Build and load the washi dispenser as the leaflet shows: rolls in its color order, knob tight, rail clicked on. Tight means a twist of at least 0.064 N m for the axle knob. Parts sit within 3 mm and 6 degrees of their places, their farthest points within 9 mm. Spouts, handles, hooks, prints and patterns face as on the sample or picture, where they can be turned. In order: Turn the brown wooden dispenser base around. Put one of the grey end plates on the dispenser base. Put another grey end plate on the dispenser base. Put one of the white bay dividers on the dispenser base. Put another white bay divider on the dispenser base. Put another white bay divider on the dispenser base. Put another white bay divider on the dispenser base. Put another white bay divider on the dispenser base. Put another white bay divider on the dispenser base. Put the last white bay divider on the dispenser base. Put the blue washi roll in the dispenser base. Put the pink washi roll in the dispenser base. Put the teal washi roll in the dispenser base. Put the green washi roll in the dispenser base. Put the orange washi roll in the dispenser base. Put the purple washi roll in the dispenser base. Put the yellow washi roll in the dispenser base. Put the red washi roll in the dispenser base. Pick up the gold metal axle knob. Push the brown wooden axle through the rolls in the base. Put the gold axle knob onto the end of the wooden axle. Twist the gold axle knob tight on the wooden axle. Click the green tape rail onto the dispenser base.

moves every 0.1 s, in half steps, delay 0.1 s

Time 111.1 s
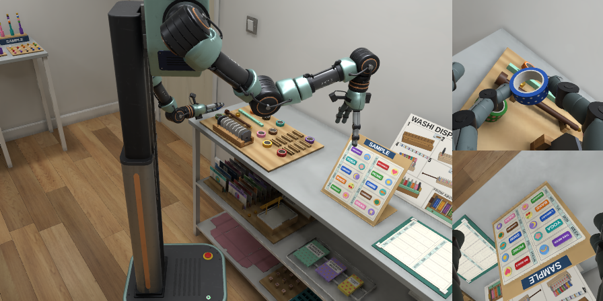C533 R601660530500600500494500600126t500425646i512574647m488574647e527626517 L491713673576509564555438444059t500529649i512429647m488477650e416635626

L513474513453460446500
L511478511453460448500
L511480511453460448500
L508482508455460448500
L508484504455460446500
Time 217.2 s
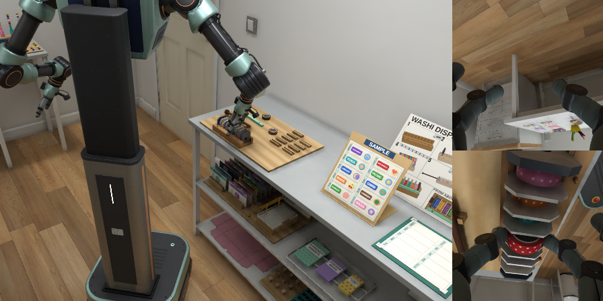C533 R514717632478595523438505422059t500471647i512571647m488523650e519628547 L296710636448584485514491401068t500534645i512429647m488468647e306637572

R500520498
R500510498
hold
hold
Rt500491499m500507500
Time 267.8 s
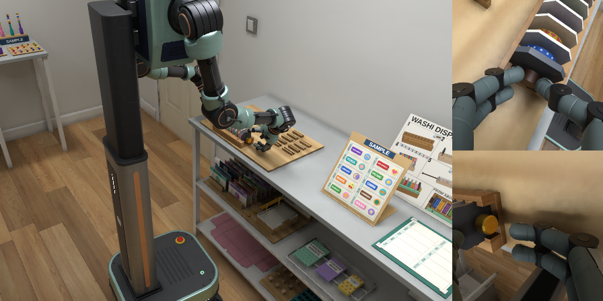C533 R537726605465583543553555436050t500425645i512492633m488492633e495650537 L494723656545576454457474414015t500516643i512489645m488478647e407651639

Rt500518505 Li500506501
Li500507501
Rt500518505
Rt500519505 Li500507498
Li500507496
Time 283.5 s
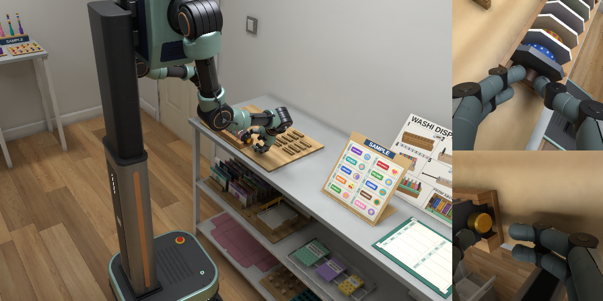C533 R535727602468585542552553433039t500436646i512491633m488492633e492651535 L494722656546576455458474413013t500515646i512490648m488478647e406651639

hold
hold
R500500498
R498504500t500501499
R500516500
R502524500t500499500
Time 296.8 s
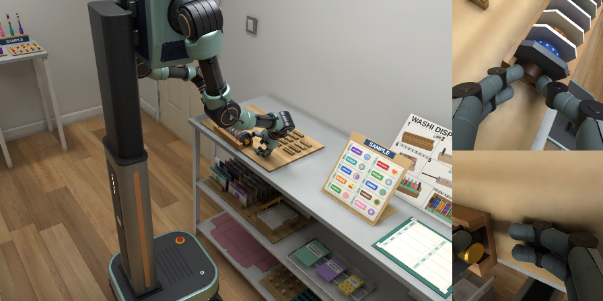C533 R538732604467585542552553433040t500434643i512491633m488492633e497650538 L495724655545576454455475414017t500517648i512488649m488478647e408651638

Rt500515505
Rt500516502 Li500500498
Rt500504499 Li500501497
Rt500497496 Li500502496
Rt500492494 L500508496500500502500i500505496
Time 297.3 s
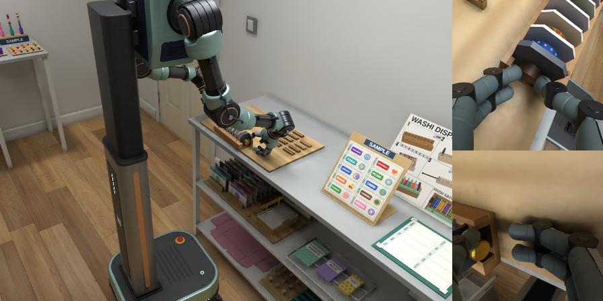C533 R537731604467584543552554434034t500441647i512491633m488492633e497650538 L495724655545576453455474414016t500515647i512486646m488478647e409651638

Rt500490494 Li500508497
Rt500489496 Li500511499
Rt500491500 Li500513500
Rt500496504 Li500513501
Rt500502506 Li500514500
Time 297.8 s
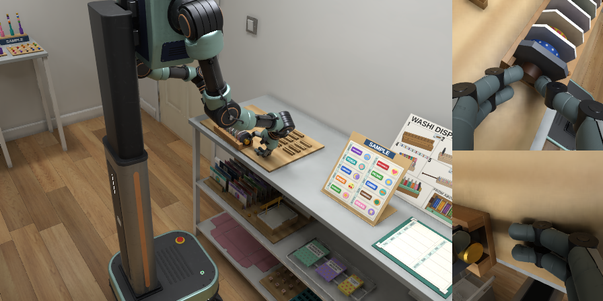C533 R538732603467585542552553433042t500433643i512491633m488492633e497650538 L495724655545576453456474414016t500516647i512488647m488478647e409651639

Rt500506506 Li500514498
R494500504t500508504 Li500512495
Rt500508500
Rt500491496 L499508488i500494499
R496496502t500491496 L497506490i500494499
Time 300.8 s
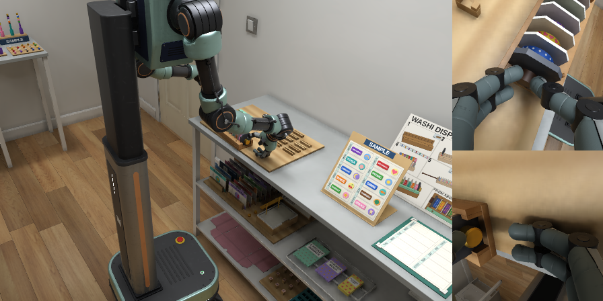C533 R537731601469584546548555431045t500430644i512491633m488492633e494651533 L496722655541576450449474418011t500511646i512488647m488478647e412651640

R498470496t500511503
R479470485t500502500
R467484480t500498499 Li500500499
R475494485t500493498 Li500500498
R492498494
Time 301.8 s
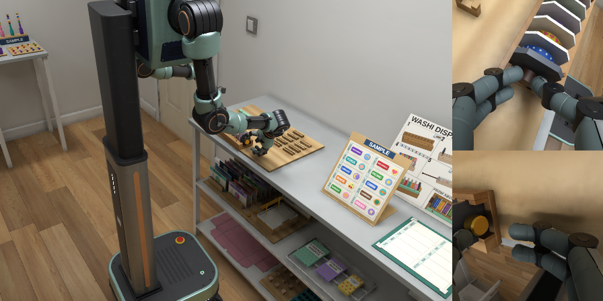C533 R533727598470585544548553430041t500434645i512491633m488492633e488652531 L496722655541576450449474418012t500512646i512488646m488478647e411651640

R498500502t500501500 Li500502501
R498506504t500499500
R500520500 Li500503501
R506522500t500499500
R512514503t500502500 Li500505499
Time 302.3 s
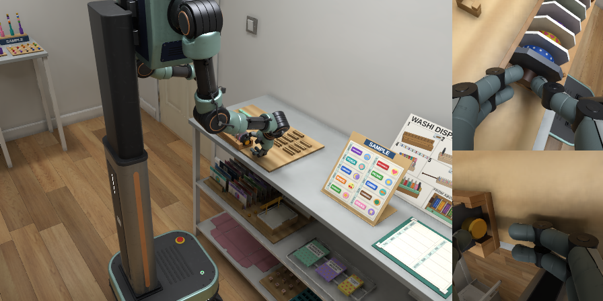C533 R533729599470584544548554430044t500431645i512492633m488492633e489652532 L496722655541576450449474418012t500512646i512487648m488478647e411651640

R517510511t500502500 Li500506497
R521514517
R517506513t500507502
R506480502t500511503
R491464490t500510503
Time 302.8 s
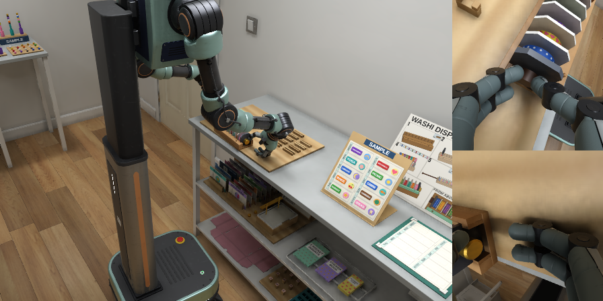C533 R538731602470584544547554430042t500433644i512492633m488492633e495651535 L496722655541576450449474418012t500512646i512488647m488478647e411651640

R471476482t500504501
R469492482t500499499
R481498489t500497499
Rt500496499
Rt500497500
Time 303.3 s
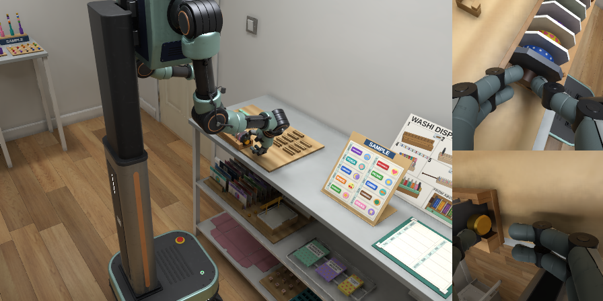C533 R533727599470585544548553430038t500437645i512491633m488492633e487652532 L496722655541576450449474418012t500512646i512488647m488478647e411651640

hold
Rt500501500
Rt500499500 Li500501499
R504500504 L500506494i500502498
R507504510t500498500 L500508494i500503498
R506512508 L500512494i500505497
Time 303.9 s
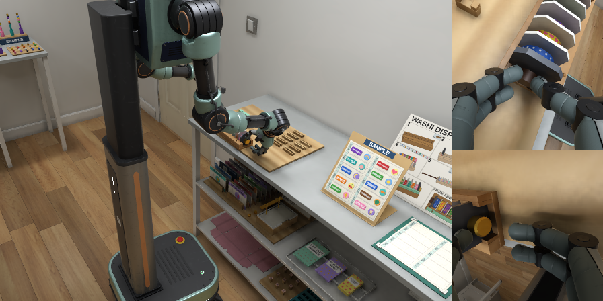C533 R534727600470585544548553430041t500434645i512492633m488492633e488652532 L496722655541576450449474418012t500511646i512487647m488478647e411651640

R504518500 L502514494i500507497
R502518496t500502500 L502514494i500509498
R502516496t500503499 L500516492
R502516498t500505499 L502518492
R504512502t500509501
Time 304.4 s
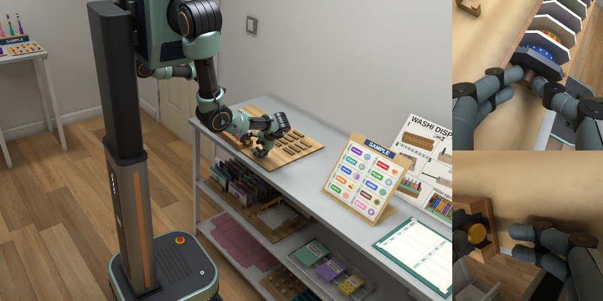C533 R534730600470584545548554431045t500430643i512492633m488492633e491652533 L496722655542576450449474418012t500512646i512488647m488478647e412651640

R504510500t500515503
R504508500t500521504
Rt500525505
Rt500527505
Rt500527504 Li500501499
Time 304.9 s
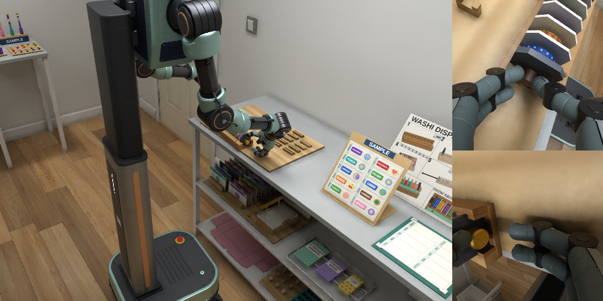C533 R535730602470583546547555431039t500435644i512491633m488492633e492651534 L496722655542576450449474418013t500513646i512488647m488478647e412651640

R499514488t500523503 L499520490
R497516486t500518502 Li500502498
R499520486496496498500t500511500 L500518492
R502516494t500494498 Li500506498
R504512496t500483499m500501502 Li500508498
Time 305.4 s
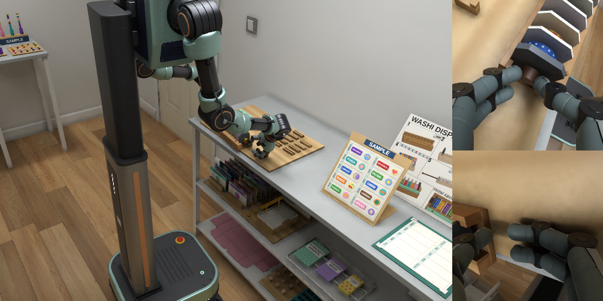C533 R535732601470584544548554430018t500454647i512490632m488490631e493651534 L496723655541576450449474418015t500514646i512486646m488478647e412651640

Rt500482499i500505503m500504505
Rt500483499i500509506m500508508
R500506500t500477495i500513508m500513509
Rt500475492i500517510m500517510
Rt500474490i500520511m500521510
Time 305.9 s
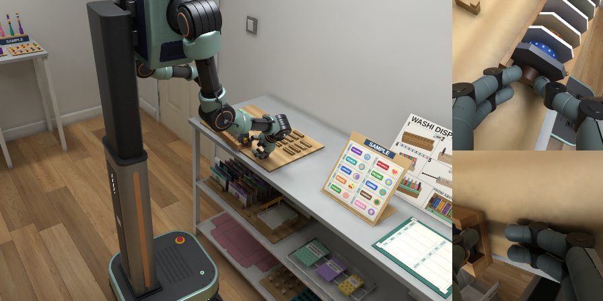C533 R536733600470585544548553430034t500438647i512489631m488488632e493651534 L496723655541576450449474418015t500514646i512486647m488478647e412651640

Rt500498498i500503501m500504500 Li500504500
R496504502t500500499i500502501 L503510490i500506500
R496494502t500501500i500500499m500502498 L503506490i500509499
R496484500i500501501m500503499 L502500494
R498476496m500501500 L500496494i500511498
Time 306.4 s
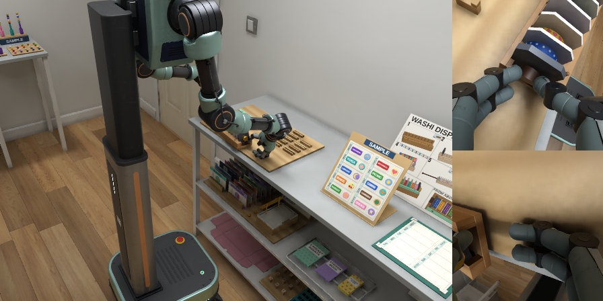C533 R536732600470585543548553430041t500434645i512492633m488493632e493651534 L496723655541576450449474418015t500514647i512487648m488478647e412651640

R491472488502506500500m500499501 L498494494i500512496
R485472481502510500500t500497499 L498490496
R481480481t500499500i500499500 L498486498
R481492487 L498486498i500497499
R488498493 L498492498i500492501
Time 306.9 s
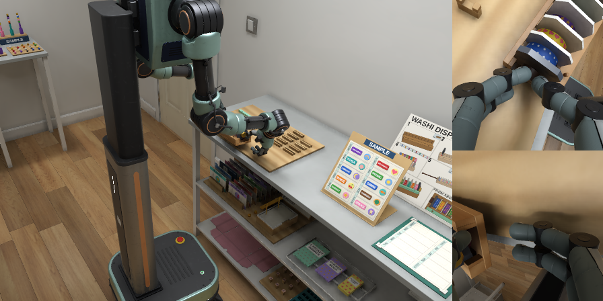C533 R533726597472585545545553428042t500433645i512492633m488492633e486653530 L496721655541576450449474418008t500512646i512497645m488478647e411651640

Rt500499499 Li500492502
Rt500499499 Li500497501
Rt500500499
L498498498
R498498498500502500500
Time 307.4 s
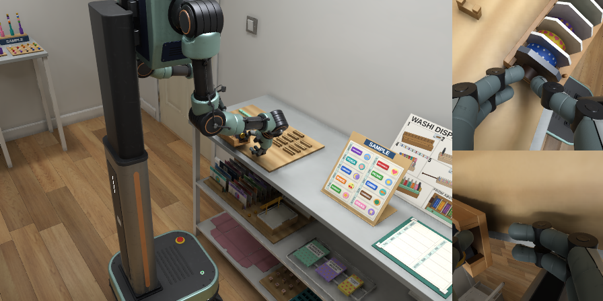C533 R532726597472585545545553428039t500435645i512491633m488492633e485653529 L496720655541576450449474418011t500512646i512488647m488478647e410651640

Rt500499500
Rt500499500
R500498498
Rt500500499
hold
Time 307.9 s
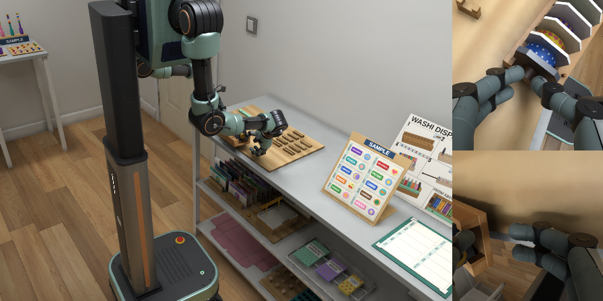C533 R532726597472585545544553428038t500436645i512491633m488492633e485653529 L496720655541576450449474418011t500512646i512489647m488478647e410651639

hold
hold
Rt500499500
hold
hold
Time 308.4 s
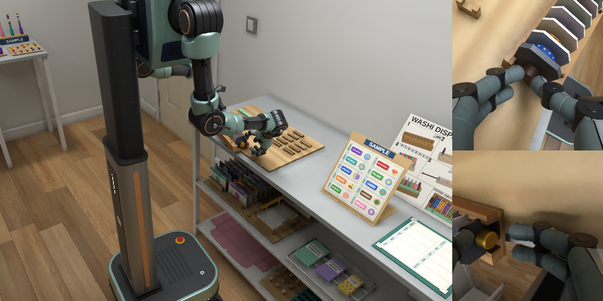C533 R532726597472585545544553428039t500436644i512491633m488492633e485653529 L496720655541576450449474418011t500512646i512489647m488478647e410651639

hold
R487498485500512500500 L504498496500516500500
R474498471500520500500 L508500494500530500500
R462500470500516500500 L508502492500522500500
R457504474 L506506492
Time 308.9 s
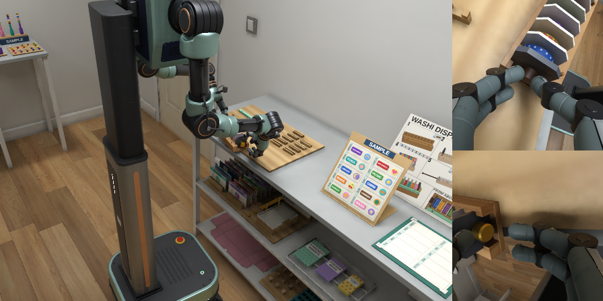C533 R529726593476585547538553424039t500436644i512491633m488492633e480653525 L497720654534576445439474425011t500512646i512489647m488478647e415651641

R461512484 L502508494
R475518491 L500508496
R492516500
R502512506 L502506496
R513506509500498500500 L502506498
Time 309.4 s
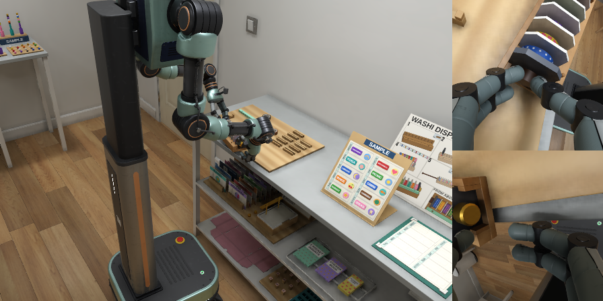C533 R522730591477585548537553424039t500436644i512491633m488492633e473653522 L497722653533576445438473426011t500511646i512489647m488478647e418651641

R517502509500496500500 L500504498500498500500
R519500509500494500500 L500504500502494500500
R519498513500494500500 L500504502502492500500
R521498517500492500500 L500504504500490500500
R525498519500490500500 L502504506500488500500
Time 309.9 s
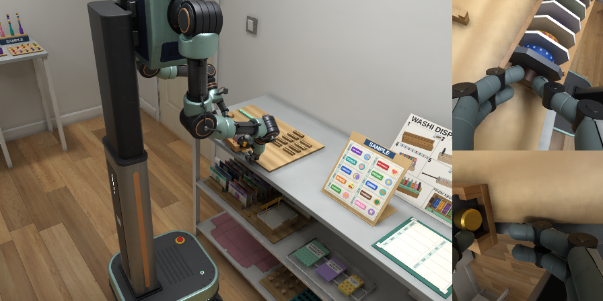C533 R526730593475585547540553426038t500436644i512491633m488492633e478653525 L497722653535576446441474424012t500513646i512488647m488478647e417651641

R527498521500490500500 L502504508502488500500
R525500519500490500500 L500502508502488500500
R523500519500490500500 L500502508500488500500
R523498519500490500500 L500502506500488500500
R521498517500490498500t500501500 L500502506502490500500i500501500
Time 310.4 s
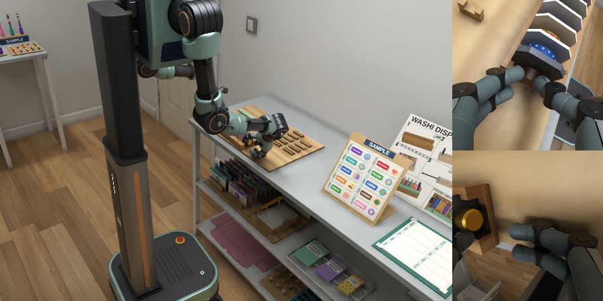C533 R533730599470584544548554430038t500436644i512491633m488492633e488652531 L498722655541576450449473418014t500514647i512488647m488478647e414651640

R517498515500492498500 L500502506502492500500
R513498511500496500500 L500502504500492500500
R508498508500498500500
R504498504500498500500 L498502502
hold
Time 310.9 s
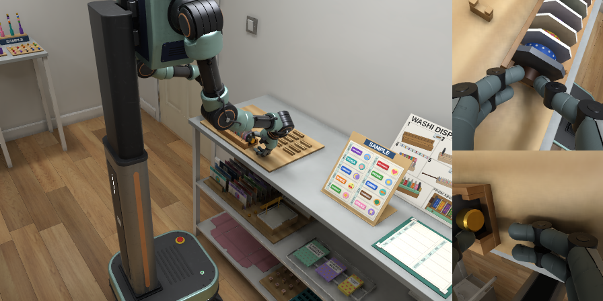C533 R537730602468585543552553433037t500437644i512491633m488492633e495651536 L499722656544576452454473415014t500515647i512489647m488478647e413651640

Li500501499
hold
Rt500500499
hold
R500500500
R500500502
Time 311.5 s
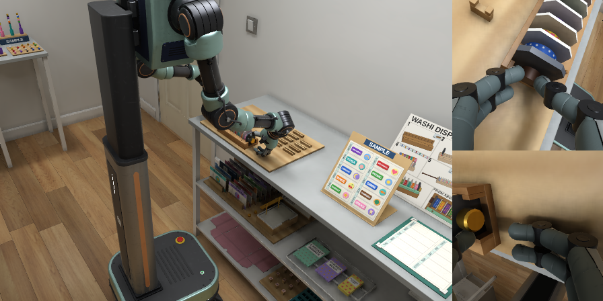C533 R537730602467584542552554433037t500437644i512491633m488492633e495651536 L499722656544576452454473415014t500515647i512489646m488478647e413651640

hold
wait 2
R500496492t500501500 L498496500
R499492486 L498490500
R503486490498498500500 L498488496502498500500i500500501
R510482497 L500490492
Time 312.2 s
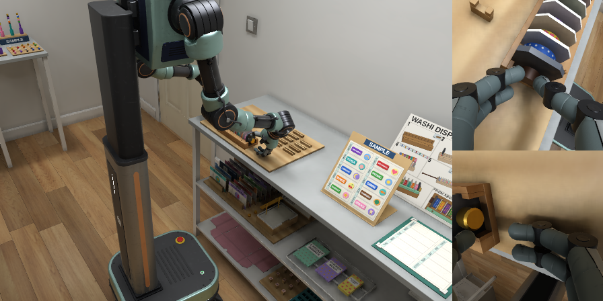C533 R537730601468584543552554433037t500438643i512491633m488492633e495651535 L499721656544576452454473415013t500514647i512489646m488478647e412651640

R517486509 L499496490500498500500
R519496513 L502498494
R513498511 L502500496
hold
hold
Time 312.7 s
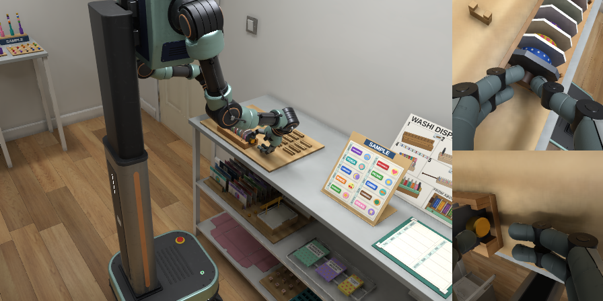C533 R541727603467585541553553434036t500438643i512491633m488492633e498650537 L499721655544576453455474415011t500512646i512489647m488478647e411651638

hold
hold
hold
R496500504 L500504498
R493500510 L500510498
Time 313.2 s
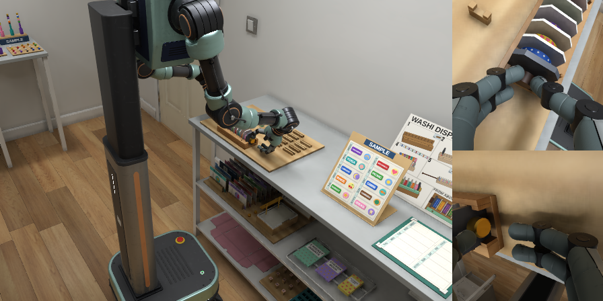C533 R541727603467585542553553434036t500438643i512491633m488492633e498650537 L499721655544576453455474415011t500511646i512489647m488478647e411651638

R494502508 L500510498
R498506502 L500512496i500500499
R500508496 L500516494
R502510496 L502518494i500502498
R502516496t500501500 L502522494i500503498
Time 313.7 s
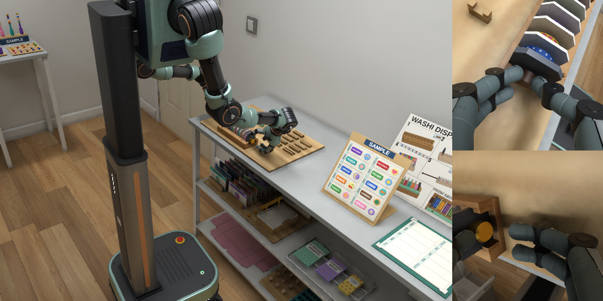C533 R540728605467585542553553434037t500438643i512491633m488492633e499649538 L499722655545576453455474415012t500511646i512487647m488478647e412651639

R502518496t500502500 L504524492i500505498
R502520496t500503500 L504526492i500507498
R502520498t500504501 L504528492
R502518498t500504501
Rt500504501
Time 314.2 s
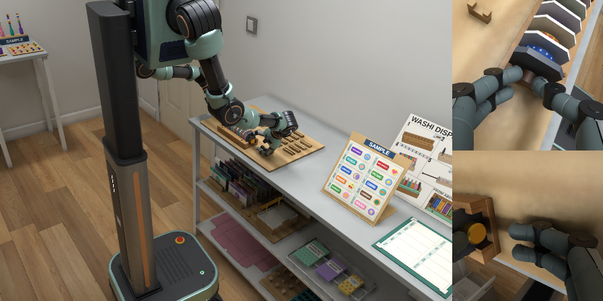C533 R540731604466584543552555435043t500431640i512491633m488492633e501648539 L499723655546575453454474415013t500512645i512487646m488478647e413651639

Rt500504501
Rt500504501 L503528490
Rt500503501
Rt500503501
Rt500503501
Rt500503501
Rt500502500
hold
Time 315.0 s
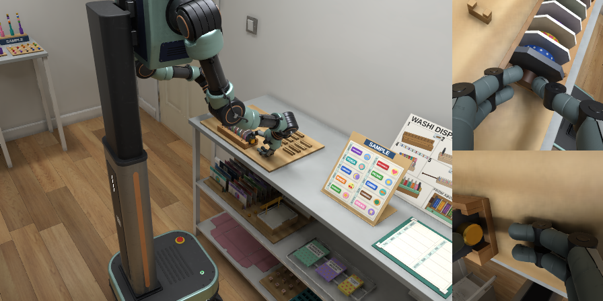C533 R541731604466584543552555435046t500428638i512491633m488492633e502648539 L499723655546575453454474415013t500513645i512487646m488478647e413651639

hold
Rt500502501
Rt500502501 Li500503500
Rt500502500 Li500505500
Li500507500
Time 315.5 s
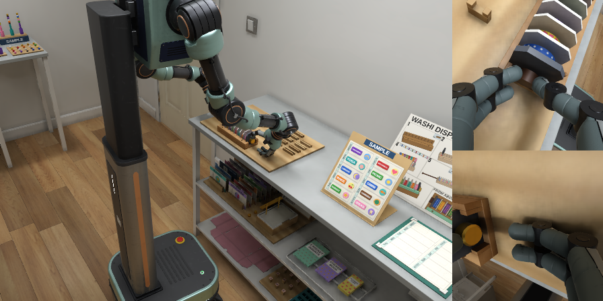C533 R541732604467584543552554434047t500428637i512491633m488492633e502648539 L499723655545576453454474415013t500513645i512487647m488478647e413651639

Li500509499
R500508500 Li500510498
R502512500 Li500511497
R504514502t500502501
R506512504
Ri500501500m500501501
Ri500502500m500502502
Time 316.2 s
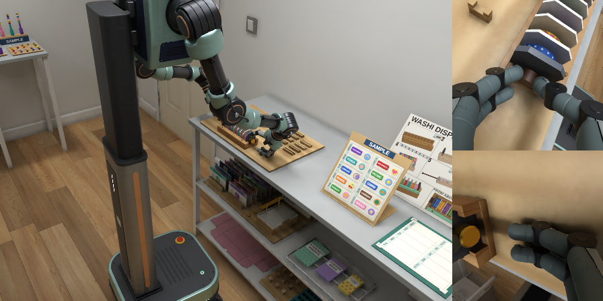C533 R541732604466584543552555435048t500426636i512491633m488491632e503648539 L499723655546576453454475415013t500513645i512487648m488478647e413651639

Ri500504501m500503503
Rm500503504
Ri500505503m500504504
R504512502
R508512500
R510512499
R510512501
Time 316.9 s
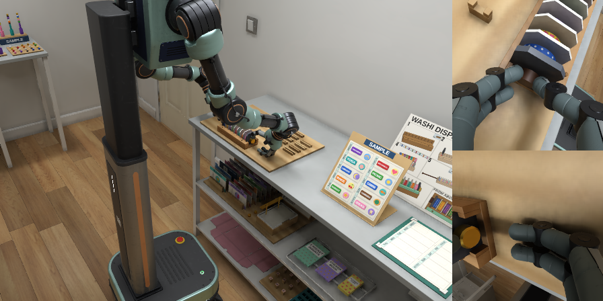C533 R541732604466584543553554435048t500426636i512492632m488491634e503648539 L499723655546576453454475415013t500514645i512488648m488478647e413651639

Ri500500501m500501498
Ri500500502m500502497
Rm500503497
Ri500501503m500504499
Ri500503503m500505503
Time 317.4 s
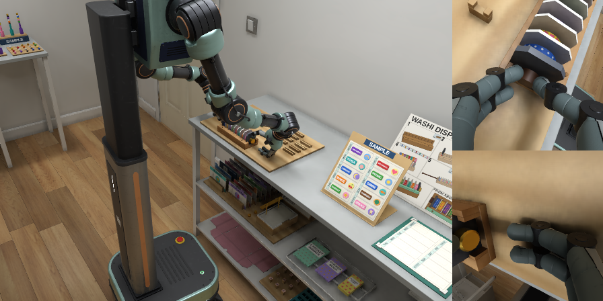C533 R542732604467584543553554434048t500425636i512490633m488491629e504648540 L499723655546576453454474415014t500514645i512488648m488478647e413651639

R504510500i500504503m500505507
R506510500
R508510500i500502499m500500504
Ri500503498m500500503
Ri500503497m500500503
R504510500i500505499m500502503
